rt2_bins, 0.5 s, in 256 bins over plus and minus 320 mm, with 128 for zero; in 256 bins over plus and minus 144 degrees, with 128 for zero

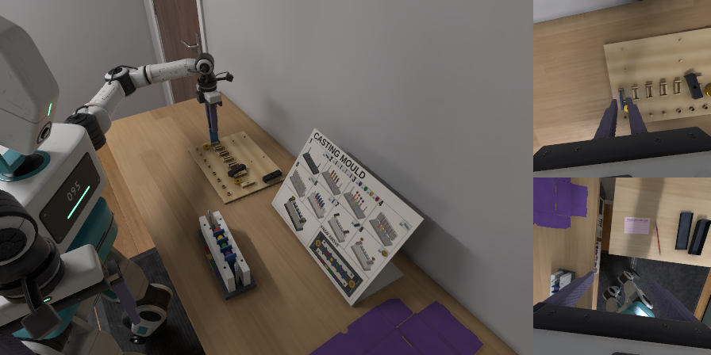R 320 -300 313, 0 0 -100, -82 -57 0, 128. L 322 611 96, 0 0 -100, 56 -83 0, 22. Base. Camera 599 -490 822, -4 74 -67, 100 6 0

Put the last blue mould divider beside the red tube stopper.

0 128 128 128 128 128 128 0 128 128 126 128 128 128 255 128 128 128
